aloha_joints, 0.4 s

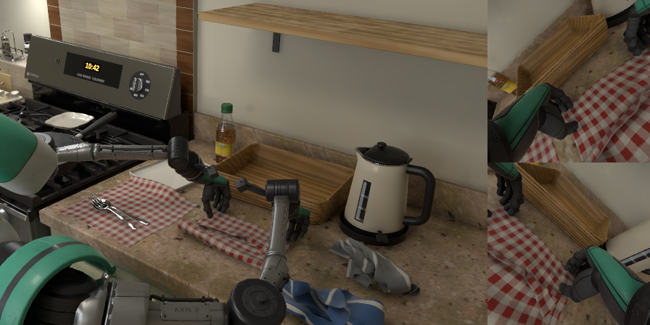R joints 81 49 -59 80 -114 66 -162, 668 -265 935, 1 6 -100, 99 17 2, 28, tips 15 26 124, 21 68 125, 4 68 125, -13 69 122, -28 71 109. L joints 103 7 -93 59 68 -60 49, 683 -56 935, 1 -6 -100, -98 19 -2, 28, tips 15 -25 125, 21 -68 126, 4 -68 125, -13 -68 122, -28 -71 109. Torso joints 201. Base. Camera -308 -752 1638, 77 48 -42, 54 -84 4
[1.801, 0.123, -1.621, 1.023, 1.195, -1.044, 0.853, 0.29, 0.015, -0.025, 0.125, 0.021, -0.068, 0.126, 0.004, -0.068, 0.125, -0.013, -0.068, 0.122, -0.028, -0.071, 0.109, 1.411, 0.853, -1.030, 1.400, -1.984, 1.150, -2.826, 0.29, 0.015, 0.026, 0.124, 0.021, 0.068, 0.125, 0.004, 0.068, 0.125, -0.013, 0.069, 0.122, -0.028, 0.071, 0.109, 0.201, 0.000, 0.000, 0.000]

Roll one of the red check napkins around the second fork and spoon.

[1.789, 0.147, -1.640, 1.073, 1.131, -0.998, 0.913, 0.29, 0.015, -0.025, 0.125, 0.021, -0.068, 0.126, 0.004, -0.068, 0.125, -0.013, -0.068, 0.122, -0.028, -0.071, 0.109, 1.380, 0.872, -1.030, 1.428, -2.009, 1.087, -2.811, 0.29, 0.015, 0.026, 0.124, 0.021, 0.068, 0.125, 0.004, 0.069, 0.125, -0.013, 0.069, 0.122, -0.028, 0.071, 0.109, 0.201, 0.000, 0.000, 0.000]
